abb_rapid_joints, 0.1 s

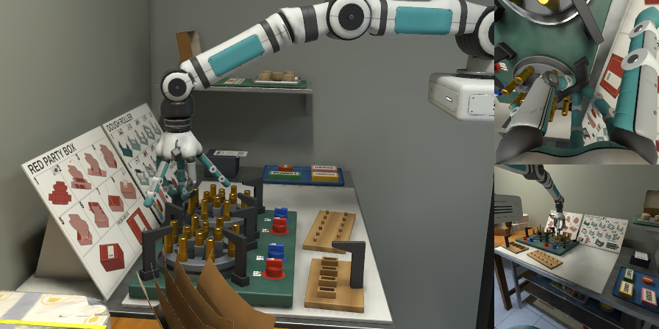R joints -14 79 38 -2 64 61, 764 174 137, -2 -4 -100, 71 -71 1, 17, tips 0 -16 146, 107 -35 134, 10 14 146, -10 13 146, -107 -35 134. Torso joints 828. Base. Camera 497 1464 525, 9 -97 -24, -100 -9 2
MoveAbsJ [-14.5,79.2,38.3,-2.1,64.3,60.5], vmax, fine, tool0;
g_MoveTo 17.2;
Set_thumb [0.0,-16.4,146.4];
Set_index [107.2,-35.0,134.4];
Set_middle [9.9,13.6,146.1];
Set_ring [-9.8,13.4,146.3];
Set_little [-107.2,-34.9,134.3];
Set_torso [827.8];
Set_base [0.0,0.0,0.0];

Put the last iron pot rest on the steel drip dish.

g_MoveTo 17.6;
Set_thumb [0.0,-16.2,146.5];
Set_index [110.9,-35.8,130.6];
Set_middle [9.9,13.9,146.1];
Set_ring [-9.4,12.9,146.4];
Set_little [-111.0,-35.8,130.5];
Set_base [0.0,0.1,0.0];
